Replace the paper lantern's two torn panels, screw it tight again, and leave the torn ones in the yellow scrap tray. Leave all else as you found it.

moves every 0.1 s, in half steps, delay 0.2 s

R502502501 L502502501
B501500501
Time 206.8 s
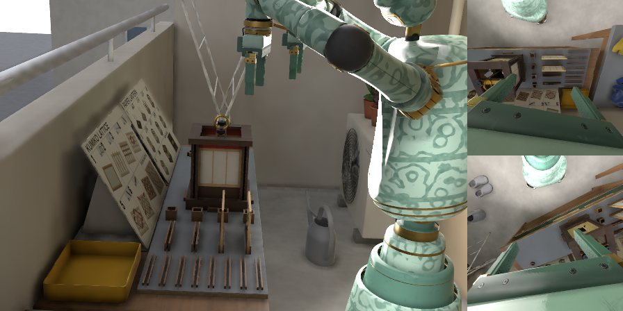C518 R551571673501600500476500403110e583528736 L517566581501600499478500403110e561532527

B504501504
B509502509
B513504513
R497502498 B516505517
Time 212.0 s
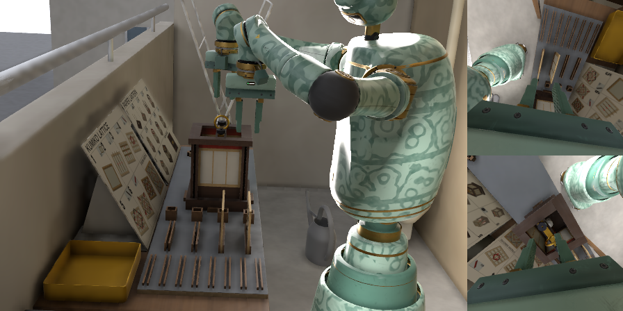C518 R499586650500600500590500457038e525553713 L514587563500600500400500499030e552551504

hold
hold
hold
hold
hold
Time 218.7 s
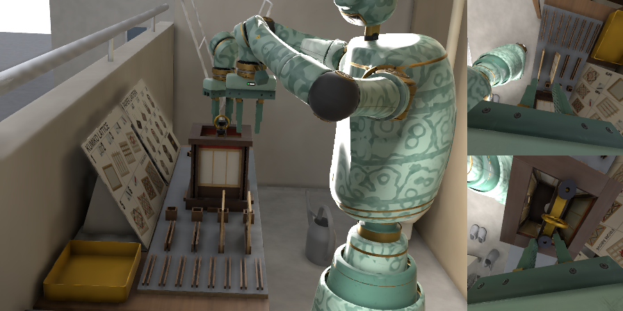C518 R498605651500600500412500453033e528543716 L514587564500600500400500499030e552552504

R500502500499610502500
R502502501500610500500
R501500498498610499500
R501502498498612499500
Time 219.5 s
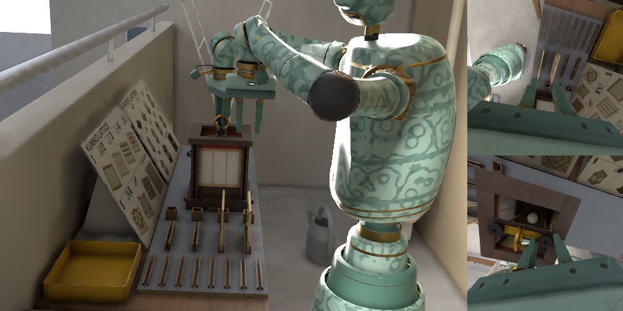C518 R498605651500600500462500593033e527550717 L514587564500600500400500499030e552552504

R501502498500610500500
R503502499500610500500
R502502501498610499500
R502502501498612499500
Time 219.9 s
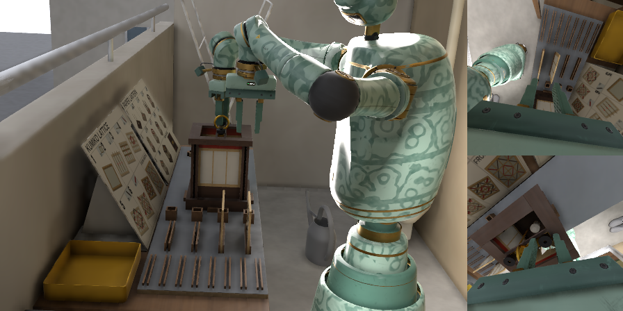C518 R498605651500600500543500590033e526555717 L514587564500600500400500499030e552551504

R500502500500612500500
R501502498501610498500
R502502501499610497500
R502502501500610500500
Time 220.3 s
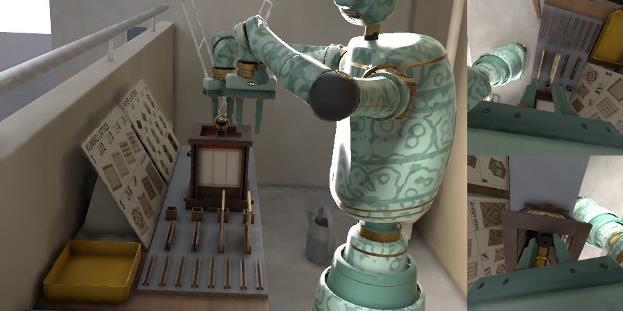C518 R498605651500600500596500528033e526559717 L514587564500600500400500499030e552552504

R502502501500612500500
R501502498500604500489e498530492
R500502500500566500500
R500502500500518500500
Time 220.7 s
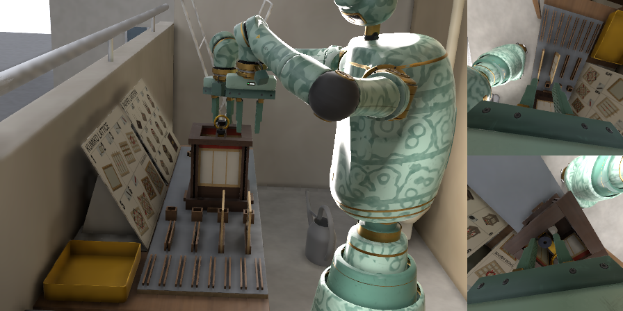C518 R498605652500600500590500457033e526565716 L514587564500600500400500499030e552552504

R500502500500458500500
R500502500500412500496
R502502501500392500500
R502502501502390501500
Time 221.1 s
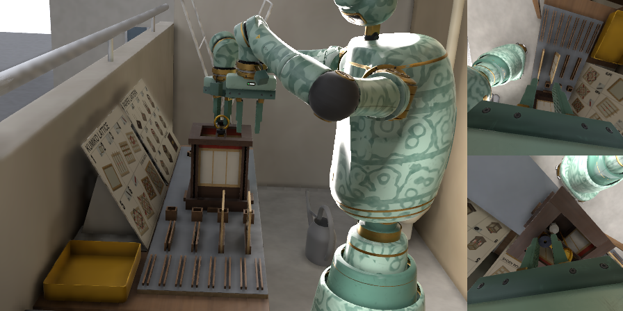C518 R498605651500600500587500451024e526567716 L514587563500600500400500499030e552552504

R502502501502388501500
R502502501501388503500
R502502501501390503500
R502502501502390501500
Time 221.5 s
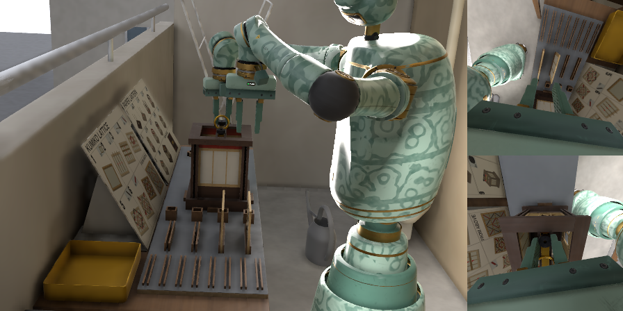C518 R498605651500600500595500532024e526560717 L514587563500600500400500499030e552552504

R502502501502388501500
R502502501502388501500
R502502501500388500500e501484498
R500502500500390500500
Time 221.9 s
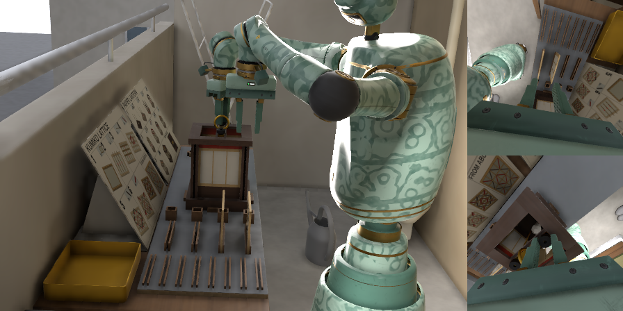C518 R498605651500600500540500592024e526555717 L514587563500600500400500499030e552552504

R500502500502390501500
R500502500502388501500
R502500501502388501500
R502500501500388500500
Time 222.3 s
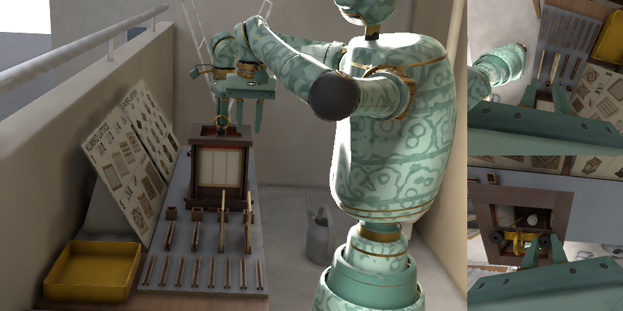C518 R498605651500600500459500591024e527551717 L514587564500600500400500499030e552552504

R500500500500390500500
R500500500502390501500
R500500500501388503500
R500500500499390502500
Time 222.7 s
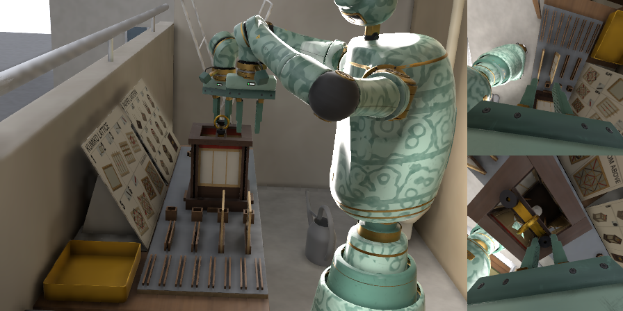C518 R498605651500600500405500531023e527546717 L514587564500600500400500499030e552552504

R500500500500388500500
R500500500502388501500
R500500500502390501500
R500500500502390501500
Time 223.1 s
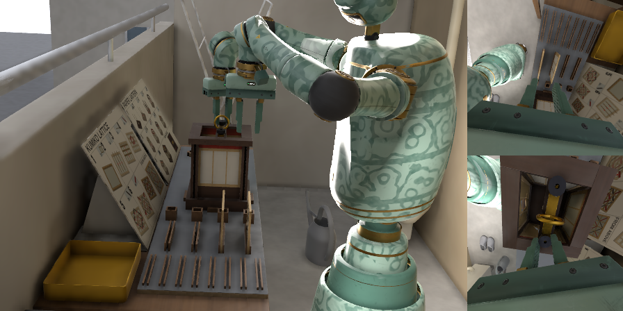C518 R498605651500600500409500459023e528543716 L514587564500600500400500499030e552552504

R500500500502388501500
R500500500502396501500
R500500500500434500500
R500500500500476500500
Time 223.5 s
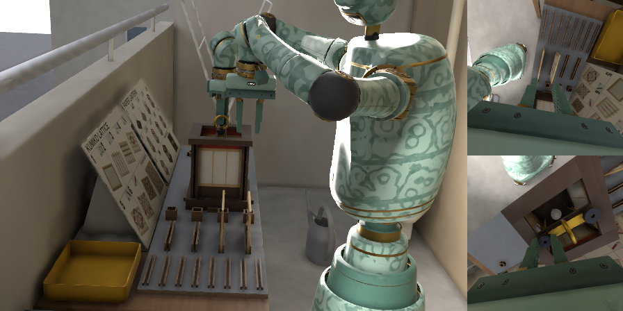C518 R498605651500600500478500402023e529540716 L514587564500600500400500499030e552551504

hold
hold
R500500500500498500510
R500500500500506500500
R503502499500544500500
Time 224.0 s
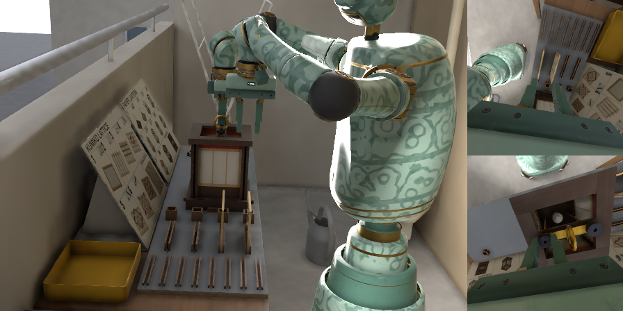C518 R498605651500600500497500400023e529539716 L514587564500600500400500499030e552552504

R503504499500588500500e496516502
R502504501500608500500
R502504501500610500500
R502504501500610500500
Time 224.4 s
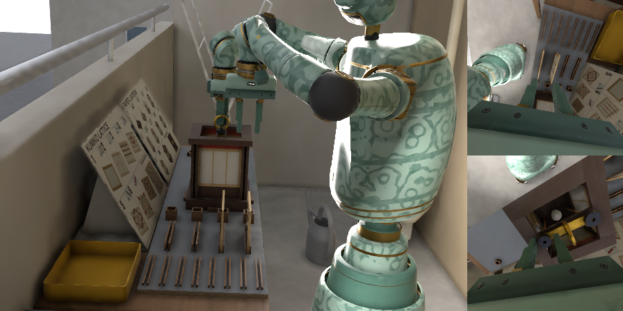C518 R498605651500600500465500406033e529541716 L514587563500600500400500499030e552551504

R500502500500612500500
R500502500499612502500
R502500501499610502500
R502500501498610499500
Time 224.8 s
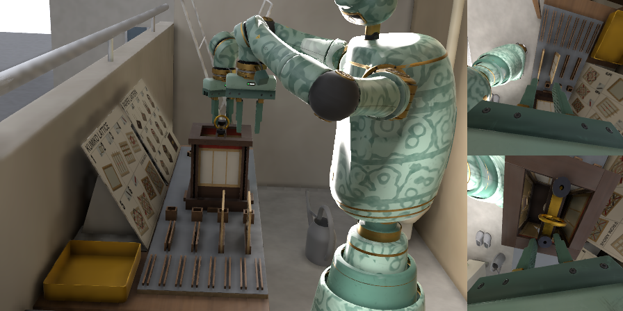C518 R498605651500600500407500463033e528544716 L514587563500600500400500499030e552551504

R502502501498612499500
R500502500500612500500
R503502499500612500500
R501502498500610500500
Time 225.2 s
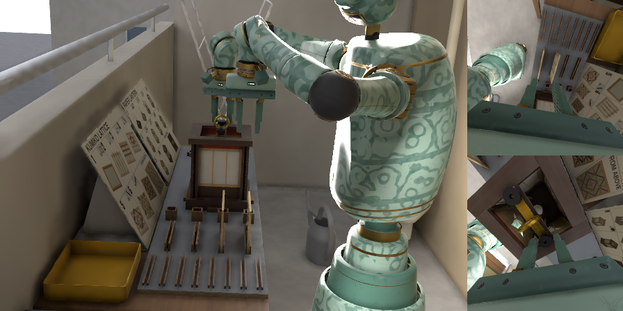C518 R498605652500600500410500544033e528547717 L514587564500600500400500499030e552551504

R500502500500610500500
R502502501500610500500
R502502501500610500500
R502502501498610499500
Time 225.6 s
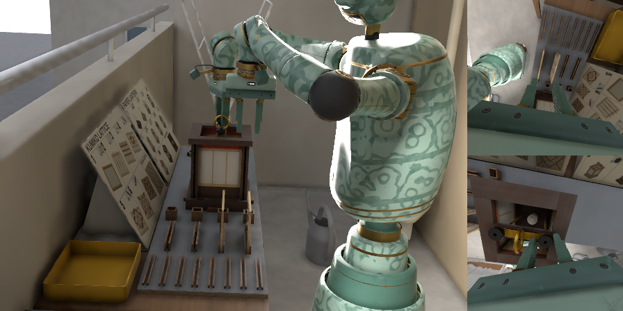C518 R498605651500600500472500596033e527550717 L514587563500600500400500499030e552551504

R500502500498612499500e498528503
R500502500500612500500
R501502498500610500500
R503502499500610500500
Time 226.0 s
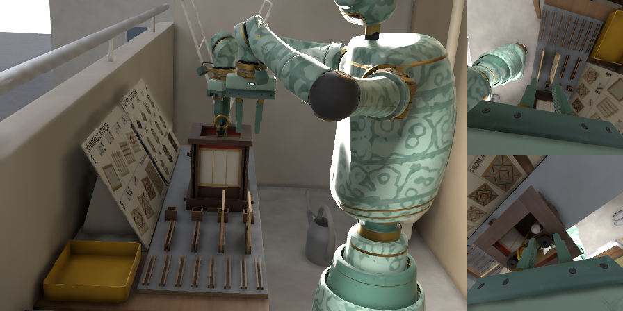C518 R498605652500600499552500585033e526555718 L514587564500600500400500499030e552551504

R503502499501612498500
R502502501501610498500
R502502501498610499500
R502502501498612499500
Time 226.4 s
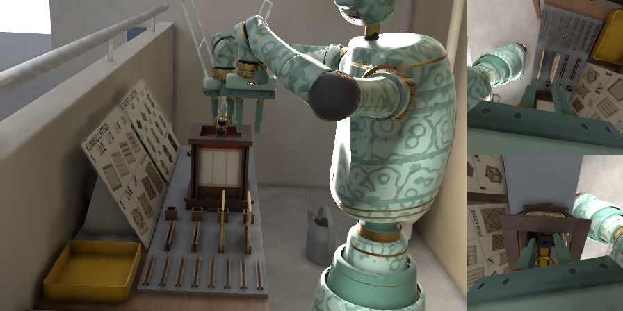C518 R498605651500600500598500518033e526560717 L514587564500600500400500499030e552552504

R502502501500604500488
R501502498500566500500
R501502498500518500500
R500502500500458500500e500496500
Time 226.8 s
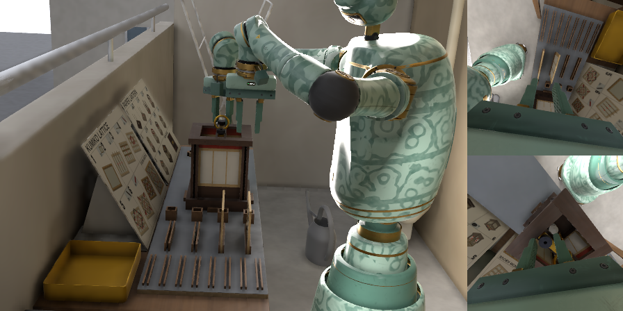C518 R498605652500600500581500441031e526566716 L514587564500600500400500499030e552552504

R502502501500412500500
R502502501502392501497
R502502501502388501500
R502502501502388501500
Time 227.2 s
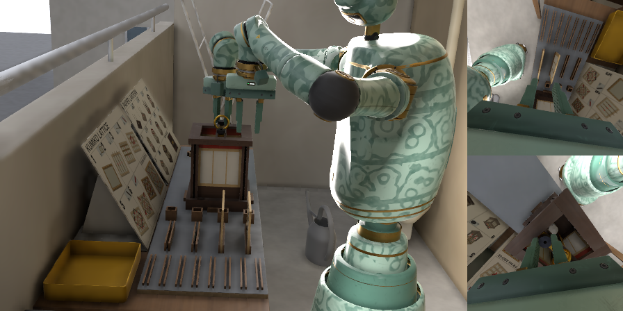C518 R498605651500600499592500460024e526565716 L514587564500600500400500499030e552551504

R502502501502388501500
R502502501502390501500
R502502501500390500500
R502502501500388500500
